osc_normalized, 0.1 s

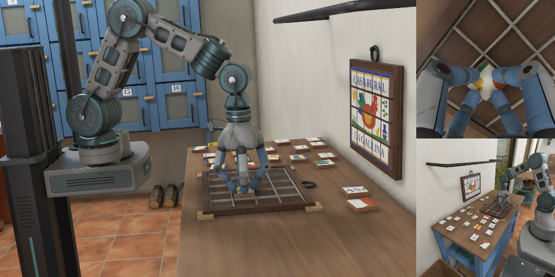R 441 -277 860, 0 0 -100, 100 -3 0, 30, tips 0 -25 156, 25 0 157, 0 24 157, -23 0 157. Base. Camera 354 -1337 1224, 1 97 -22, 100 -3 -8

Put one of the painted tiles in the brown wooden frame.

[0.000, 0.000, 0.012, 0.000, 0.000, 0.000, 0.81, 0.000, 0.000, 0.000, 0.000, 0.000, 0.000, 0.000, 0.000, 0.000, 0.000, 0.000, 0.000, 0.000, 0.000, 0.000]
